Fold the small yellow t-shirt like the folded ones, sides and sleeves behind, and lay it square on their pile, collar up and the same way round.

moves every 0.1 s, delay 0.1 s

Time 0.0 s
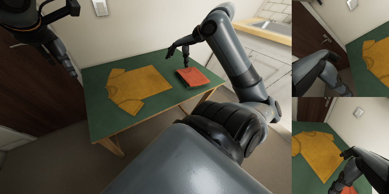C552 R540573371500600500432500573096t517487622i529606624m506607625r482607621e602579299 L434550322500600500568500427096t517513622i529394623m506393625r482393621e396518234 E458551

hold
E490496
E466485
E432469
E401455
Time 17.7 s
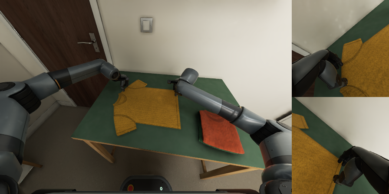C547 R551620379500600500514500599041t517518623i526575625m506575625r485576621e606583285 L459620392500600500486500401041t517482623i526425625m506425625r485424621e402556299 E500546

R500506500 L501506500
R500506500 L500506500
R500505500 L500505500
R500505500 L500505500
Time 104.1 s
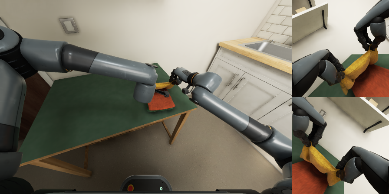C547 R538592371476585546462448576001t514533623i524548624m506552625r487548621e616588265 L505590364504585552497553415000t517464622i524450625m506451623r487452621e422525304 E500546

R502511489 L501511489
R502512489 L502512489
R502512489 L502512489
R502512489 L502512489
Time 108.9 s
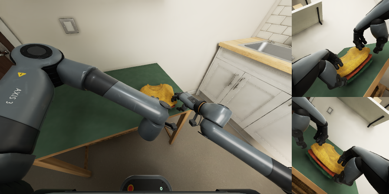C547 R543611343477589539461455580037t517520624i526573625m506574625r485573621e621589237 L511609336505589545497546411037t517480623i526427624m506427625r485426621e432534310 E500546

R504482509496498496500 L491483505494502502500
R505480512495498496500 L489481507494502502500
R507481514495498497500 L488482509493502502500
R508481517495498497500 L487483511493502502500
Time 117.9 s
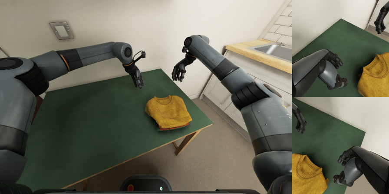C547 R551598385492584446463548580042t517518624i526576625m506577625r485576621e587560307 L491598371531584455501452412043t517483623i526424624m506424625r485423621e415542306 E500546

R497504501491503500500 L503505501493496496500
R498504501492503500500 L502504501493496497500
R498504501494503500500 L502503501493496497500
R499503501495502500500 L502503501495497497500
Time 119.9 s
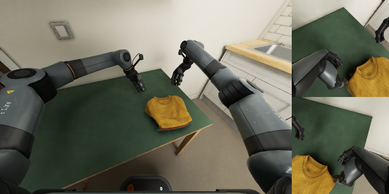C547 R550605382486571431472564571042t517518624i526576625m506577625r485576621e579561310 L495604368549569446504436423043t517483623i526424624m506424625r485423621e415550306 E500546

R502509491500503499500 L505508491500497496500
R502509491499503499500 L505508490499497496500
R501509491e512504493 L504508490499497496500
R501509490499502500500 L504508491500497496500
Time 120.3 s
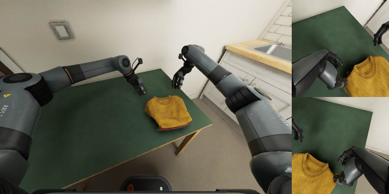C547 R551608378484571431475565572042t517518624i526576625m506577625r485576621e586565306 L498608364555565448504436423043t517483623i526424624m506424625r485423621e411552304 E500546

R501508490500502499500 L504508492500498496500
R501507491500502499500 L504506492500498496500
R502507493 L503506492500498496500
R501507494499501500500 L503506493500498497500
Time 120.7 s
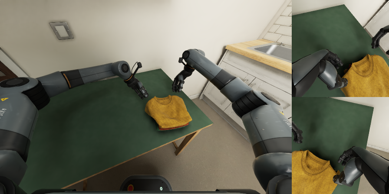C547 R551612374483571431478565572042t517518624i526576625m506577625r485576621e592567303 L500611361561562450503436424043t517483623i526424624m506424625r485423621e408555302 E500546

R501506494499502500500 L503506494499498498500
R501504495 L502504495500499498500
R501502497
hold
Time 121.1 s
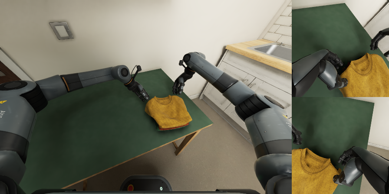C547 R552615371482570431479566572042t517518624i526576625m506577625r485576621e594569301 L501613358565559452502435424043t517483623i526424624m506424625r485423621e406557301 E500546

L500500500
hold
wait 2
R500501499 L500501499
R500502498500500499500 L501502498e500497500
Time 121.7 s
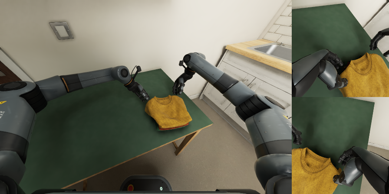C547 R552615371482570431479566572042t517518624i526576625m506577625r485576621e594569301 L501613358565559452502436424043t517483623i526424624m506424625r485423621e406557301 E500546

R501503497 L501503497499500500500
R501504496 L501503496
R501504496 L501503495
R501503496 L501502495
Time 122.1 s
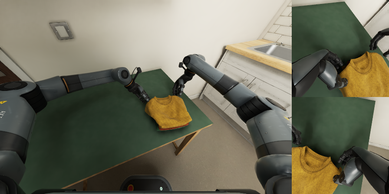C547 R552617369482570431480566572042t517518624i526576625m506577625r485576621e595570300 L502615357565559451502435424043t517483623i526424624m506424625r485423621e406557301 E500546

R501502495 L501501495500499500500
R501501494 L501500494
R502500493 L501500493
R502500493 L502500493
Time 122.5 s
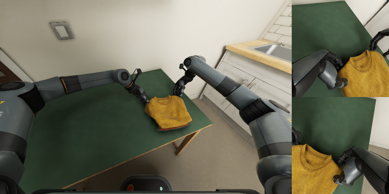C547 R553618367482570431480566572042t517518624i526576625m506577625r485576621e597571298 L502615354565559452502435424043t517483623i526424624m506424625r485423621e405556300 E500546

R502501493 L502500493
R501501494 L501500494
R501500494 L501500495
R501500494 L501500495
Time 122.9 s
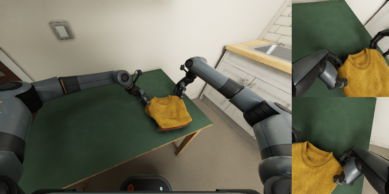C547 R553618364482570431480566572042t517518624i526576625m506577625r485576621e600572296 L503615352565559452503435424043t517483623i526424624m506424625r485423621e404556300 E500546

R501500495 L501500495
R501500496 L501500496
R501500497 L501500497
hold
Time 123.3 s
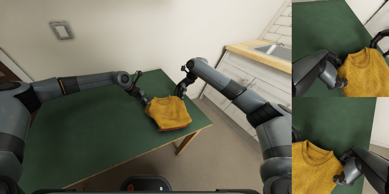C547 R554618363482570431480566572042t517518624i526576625m506577625r485576621e602572295 L503615350565559452503435424043t517483623i526424624m506424625r485423621e403556299 E500546

hold
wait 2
R499498500t500506500i500495500m500494500r500495500 L500500500500501499500t500495500i500504500m500505500r500506500
R499497500
R500496501t500506500i500495500m500494500r500495500 L500501501t500495500i500504500m500505500r501506500
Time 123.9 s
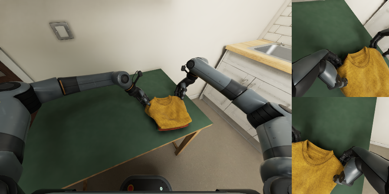C547 R554617362482570431480566572037t517520624i526574625m506574625r485574621e602572294 L503615350565558451501435424039t517481623i526426624m506426625r485426621e403556299 E500546

R500496501t500505500i499495500m500494500r500495500 Lt500496500i500504500m500505500r501506500
Rt500504500i500495500m500494500r500495500 Li500504500m500505500r501506500
Rt500504500i499495500m500494500r500495500 L499500501t500497500i500504500m500505500r501506500
Rt500504500i499494500m500494500r500495500 L499501501t500497500i500504500m500505500r501506500
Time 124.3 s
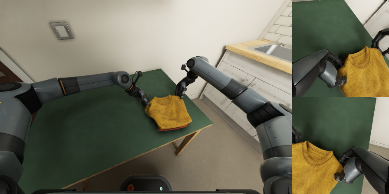C547 R554616363482570431480566572023t517527624i525567625m506566625r486567621e602571295 L503616350565558451501435424027t517476623i526431624m506433625r486435621e403556299 E500546

Rt500504500i499494500m500494500r500495500 Lt500497500i500504500m500505500r501506500
Rt500504500i499494500m500494500r500495500 Lt500496500i500504500m500505500r501506499
Rt500505500i499494500m500494500r500495500 L500500501i500504500m500505500r501506499
R500500500t500505500i499494500m500494500r500495500 Lt500496500i500504500m500505500r501506500
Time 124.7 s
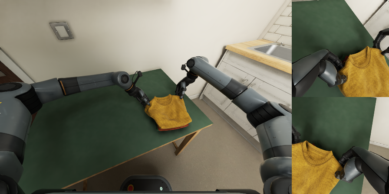C547 R554616363482570431480566572013t517531624i525561625m506559625r486562621e602571295 L503616350565558451501435424019t517472623i525435624m506438625r486441621e403556299 E500546

Rt500505500i499494500m500494500r500495500 L500501501t500496500i500504500m500505500
Rt500505500i499493500m500494500r500495500 Lt500496500i500504500m500505500r500505500
Rt500505500i499493500m500494500r500495500 Lt500496500i500504500m500505500r501506500
Rt500506499i499493498m500494499r500495500 Lt500496500i500504500m500506500r501506500
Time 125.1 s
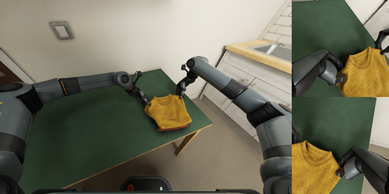C547 R554616363482570431480566572000t517536624i524554626m506552625r487556621e602571295 L503616351565558451501435424010t517468623i525440625m506444625r487448621e404557299 E500546

Rt500506499r500495500 Lt500495500i500505500m500506499
Rt500508498i500495498r501494500 Lt500495500i500505500m500506499
Rt502519494i499490496m500494497 Lt500495500i500505500
Rt504529488i499484493m500491495 Lt500494500i499506500m500503500
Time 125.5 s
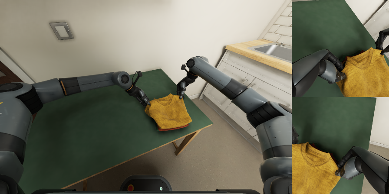C547 R554616363482570431480566572000t516535625i524549624m506549625r487549621e602571295 L503616351565558451501435424001t517465624i524444625m506450625r487452621e403557299 E500546

Rt504533485i499482492m500490494 Lt500493499i499506499
Lt500496499m500502499
Lt501484495i499509497m500506497
Lt503474490i499515494m500509495
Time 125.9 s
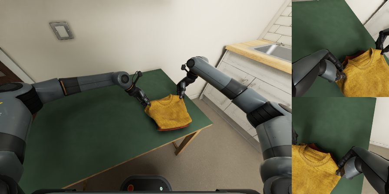C547 R554616363482570431480566572000t516537624i524549624m506549625r487547621e602571295 L503616351565558451501435424000t517464625i524448625m506450626r487453621e403557299 E500546

Lt504467485i498519491m500511494
hold
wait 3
R500495500502500499500 L500496500502500502500
R500491499504500499500 L500491500503499504500
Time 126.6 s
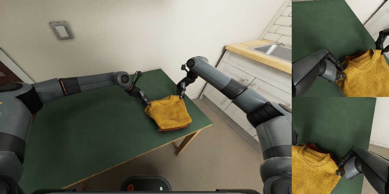C547 R554616363482570431480566572000t516537624i524549624m506549625r487547621e602571295 L503616351565558451502435424000t517462624i524448625m506450626r487453621e404557299 E500546

R500488498506500500500 L500487498504499505500
R501487498506500500500 L501486497505500506500
R501485498507499499500 L502485498505500506500
R501484498507499499500 L502484497505499507500
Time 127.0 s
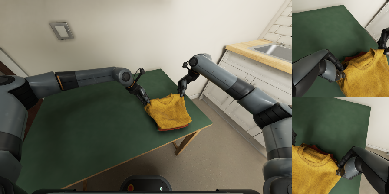C547 R554611363483576437480560578000t516537624i524549624m506549625r487547621e605570292 L503611350560566456507441420000t517462624i524449625m506450626r487453621e404551300 E500546

R501484497508499499500 L501483496506499508500
R501483496508499499500 L502482496507500508500
R501482495509499500500 L502482495507501508500
R501482494510499500500 L502481494508501508500e506476499
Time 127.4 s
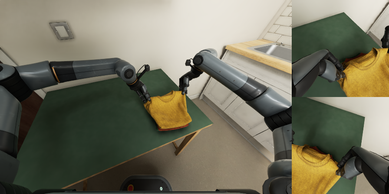C547 R554603361485584448479548585000t516537624i524549624m506549625r487547621e610567287 L504603349551578464515451414000t517462624i524449625m506450626r487453621e406541300 E500546

R501482493510499500500 L503481493509501509500
R502482492510499500500e514490483 L504481492509501509500
R502483491510499500500 L503482491508501508500
R502483491510499501500 L503482491508501508500
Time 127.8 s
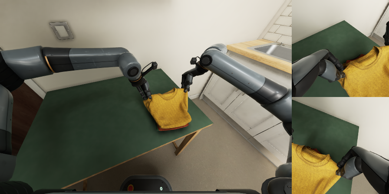C547 R555596358486591462478534591000t516537624i524549624m506549625r487547621e616563280 L504595346540588474519465408000t517462624i524448625m506450626r487453621e409531299 E500546

R502484490509499501500 L503483491509501508500
R502485489509499500500 L504484490508501508500
R502486489509500500500 L504485489507501508500
R503487490508500500500 L503486490507501507500
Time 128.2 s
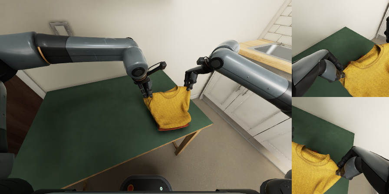C547 R556590355485595473477523595000t516537624i524548624m506549625r487547621e620560274 L505589343531594484521477405000t517462624i524449625m506450626r487453621e411525299 E500546

R503489491507499500500 L502488490507500506500
R502490491507499500500 L502490491506500505500
R501491492506499501500 L503491492505501505500
R501493493505499501500 L502492493504501504500
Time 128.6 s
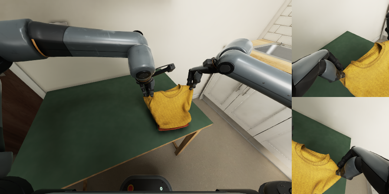C547 R557585351485598484476512596000t516537624i524548624m506549625r487547621e624556266 L506585339522597493522488403000t517462624i524449625m506450626r487453621e415519298 E500546

R501496496503500500500 L501496496502500503500
hold
L500500501500500500500
hold
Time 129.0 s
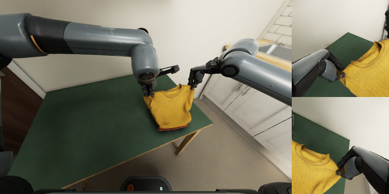C547 R557584350485598488476508597000t516537624i524548624m506549625r487547621e625553262 L507583338518598496522492403000t517462624i524449625m506450626r487453621e417517298 E500546

hold
R500500499
hold
hold
L499500500
